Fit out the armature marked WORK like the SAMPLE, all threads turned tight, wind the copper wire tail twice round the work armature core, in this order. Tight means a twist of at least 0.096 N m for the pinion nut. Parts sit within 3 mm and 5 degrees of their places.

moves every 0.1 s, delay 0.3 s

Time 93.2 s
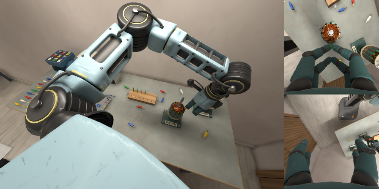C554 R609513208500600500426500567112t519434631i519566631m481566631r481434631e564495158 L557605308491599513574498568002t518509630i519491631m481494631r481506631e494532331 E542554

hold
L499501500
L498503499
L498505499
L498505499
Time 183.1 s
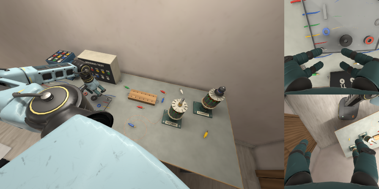C554 R609513208500600500426500567112t519434631i519566631m481566631r481434631e566495158 L420644355502600501410501545038t519527612i519473611m481473612r481527612e393552293 E542554

L491516501
L497510500500499501500
hold
hold
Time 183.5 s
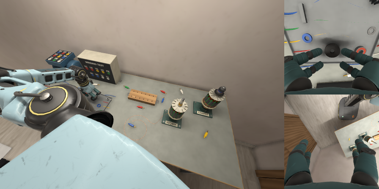C554 R609513208500600500426500567112t519434631i519566631m481566631r481434631e566495157 L412652357501600500409500541038t519527612i519473611m481473612r481527612e394554295 E542554

hold
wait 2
L501499499
L502499499
hold
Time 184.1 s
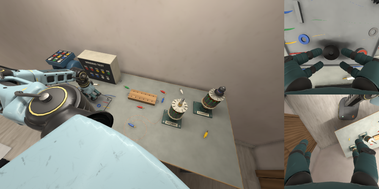C554 R609513208500600500426500567112t519434631i519566631m481566631r481434631e566495158 L412654357500600500409500541038t519527612i519473611m481473612r481527612e395554297 E542554

hold
hold
L500505499
L500510499
L500514500
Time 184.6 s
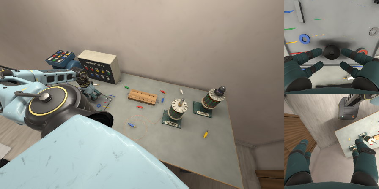C554 R609513208500600500426500567112t519434631i519566631m481566631r481434631e566495158 L412654357500600500409500541038t519527612i519473611m481473612r481527612e395554297 E542554

L500514500
L500512499
L500510499
hold
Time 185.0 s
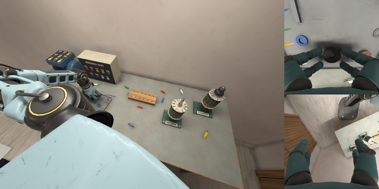C554 R609513208500600500426500567112t519434631i519566631m481566631r481434631e566495158 L412658357500600500409500541038t519527612i519473611m481473612r481527612e395555299 E542554

hold
Lt500491498i500509498m500509498r500491498
Lt500498499i500503499m500503499r500497499
Lt500498499i500505498m500505498r500495498
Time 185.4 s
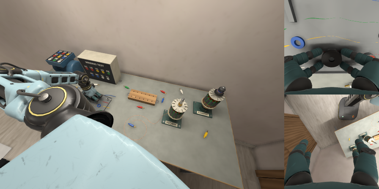C554 R609513208500600500426500567112t519434631i519566631m481566631r481434631e565495158 L412661357500600500409500541038t519527612i519473611m481473611r481527612e396555302 E542554

Lt500499498i500504497m500505497r500495497
hold
Lt500495497i500507496m500507496r500493496
Lt500496498i500505498m500505498r500495497
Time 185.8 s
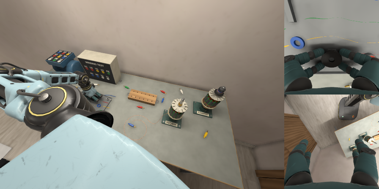C554 R609513208500600500426500567112t519434631i519566631m481566631r481434631e566495158 L412661357500600500409500541029t519523610i519478610m481478610r481523610e396555301 E542554

hold
hold
L500498499m500505498r500495498
L501495499
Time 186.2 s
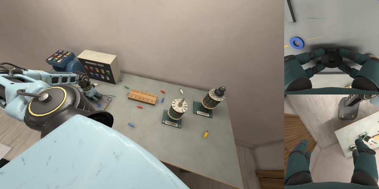C554 R609513208500600500426500567112t519434631i519566631m481566631r481434631e566495158 L412661356500600500409500541026t519521609i519479609m481479609r481521609e396555301 E542554

L503488499500501500500m500505497r500495497
L506481498i500505498
L515473495500503500500r500494497
L525468492500504500500i500506497m500506497
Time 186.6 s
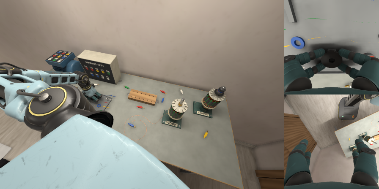C554 R609513208500600500426500567112t519434631i519566631m481566631r481434631e566495157 L412659356500600500409500541026t519521609i519479609m481479609r481521609e396555300 E542554

L539464488500506500500t500496499r500493497
L552463485500508500500e497492493
L563464482500510500500e499495499
L569465480500511499500t500496498e502500506
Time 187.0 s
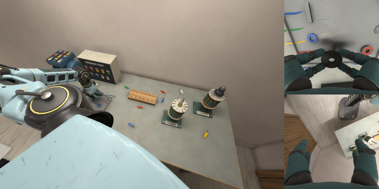C554 R609513208500600500426500567112t519434631i519566631m481566631r481434631e566495158 L418651355500600500410500544026t519521609i519479609m481479609r481521609e395553297 E542554

L573466479499512499500e505501516
L574467478499513499500e510502526
L575467478499513499500e515502535
L574467478499512499500e522504542
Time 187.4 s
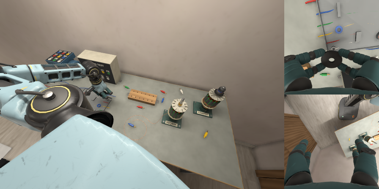C554 R609513208500600500426500567112t519434631i519566631m481566631r481434631e565495158 L443636348499600501417499556025t519521609i519479609m481479609r481521609e395551297 E542554

L574467478499512500500e528503549
L574467478500512500500
L574467478500512499500
L574467477499512499500
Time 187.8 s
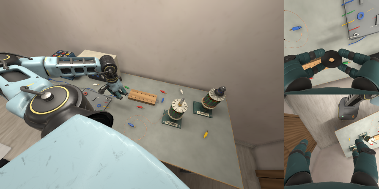C554 R609513208500600500426500567112t519434631i519566631m481566631r481434631e565495158 L469625341499600500426499568025t519521609i519479609m481479609r481521609e401552311 E542554

L574467477499513499500
L574467477499513499500e572487545
L575467477500512499500e577482537
L574468477500512499500
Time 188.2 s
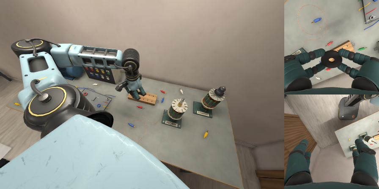C554 R609513208500600500426500567112t519434631i519566631m481566631r481434631e565495157 L495613333499600500437499578025t519521609i519479609m481479609r481521609e420550331 E542554

L574471477500512499500
L573476477499512499500
L567485478499511499500
L558494481500509499500
